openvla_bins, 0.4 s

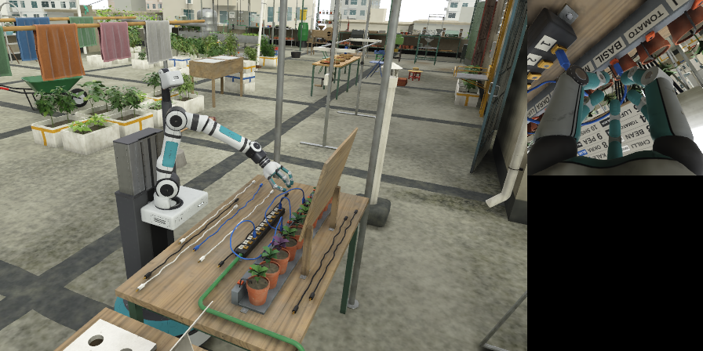R 117 55 1965, 68 73 -3, 60 -58 -55, 37, tips 0 -26 147, 25 -8 146, 16 22 147, -16 21 147, -25 -7 146. Base. Camera 983, 3 -92 -40

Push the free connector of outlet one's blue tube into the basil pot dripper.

148 137 121 139 119 151 64 128 127 128 130 127 129 129 129 129 127 129 128 127 127 129 128 128 128
